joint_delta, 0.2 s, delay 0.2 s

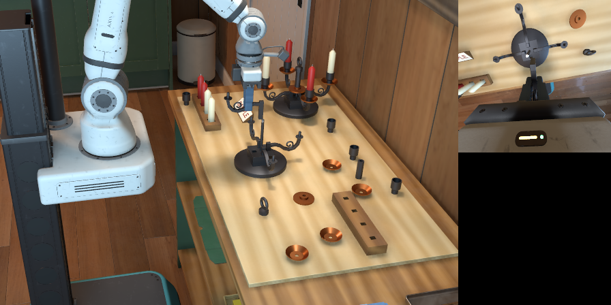R joints 9 5 127 0 48 -2, 427 -57 212, 0 0 -100, -12 -99 0, 10. Torso joints 489. Base. Camera -6 -1535 998, 22 83 -52, 97 -24 3

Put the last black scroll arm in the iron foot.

R489560558501383442490 B500500500
